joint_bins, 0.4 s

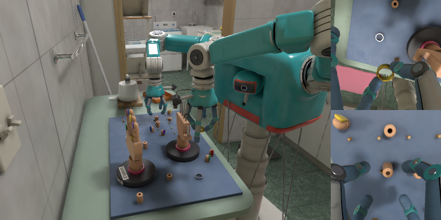R joints 80 66 -80 119 89 -79 39, 400 -240 72, 0 0 -100, 85 52 0, 60, tips 0 -37 123, 37 0 123, 0 37 123, -37 0 123. L joints 117 57 -102 112 -66 71 28, 415 168 186, 0 1 -100, 77 -64 0, 19, tips 0 17 124, 79 0 120, 0 -16 123, -79 0 120. Torso joints 391. Base. Camera 767 699 526, -37 -83 -41, -91 41 -1

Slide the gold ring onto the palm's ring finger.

128 128 128 128 128 128 128 121 128 128 128 128 128 128 128 128 128 128 128 128 153 93 142 97 159 146 151 9 128 128 128 128 128 128 128 128 128 128 128 128 128 128 128 128
